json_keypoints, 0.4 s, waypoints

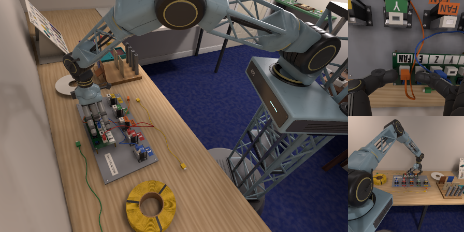R 852 -58 70, -4 4 -100, -45 89 5, 34, tips 0 -28 158, 30 125 157, 0 28 160, -30 123 158. Base. Camera 600 590 762, -14 -68 -72, -99 7 12
{"arm": {"points": [856.5, -62.8, 190.3, 864.2, -82.0, 69.1, 840.2, -34.1, 71.8], "thumb": [0.0, -28.5, 158.0], "index": [30.3, 124.7, 156.9], "middle": [0.0, 28.4, 160.0], "ring": [-30.3, 123.3, 158.4]}, "base": [0.0, 0.0, 0.000]}

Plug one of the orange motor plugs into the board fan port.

{"arm": {"points": [856.4, -62.7, 230.3, 864.6, -82.9, 109.0, 839.7, -33.2, 111.8], "thumb": [0.0, -29.0, 158.9], "index": [30.3, 124.8, 157.2], "middle": [0.0, 30.8, 160.8], "ring": [-30.3, 125.3, 157.1]}, "base": [0.0, 0.0, -0.001]}
